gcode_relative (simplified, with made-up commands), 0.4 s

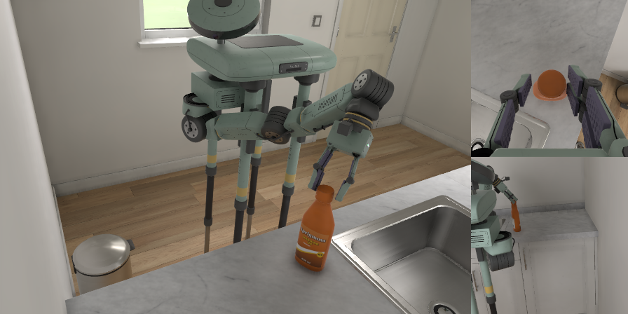R 214 668 231, 54 23 -81, 40 -91 0, 50. Camera 747 1144 679, -45 -75 -49, -87 48 7

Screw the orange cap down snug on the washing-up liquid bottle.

G91 G1 X0.0 Y0.0 Z0.0 A0.0 B0.0 C0.0 S62.4
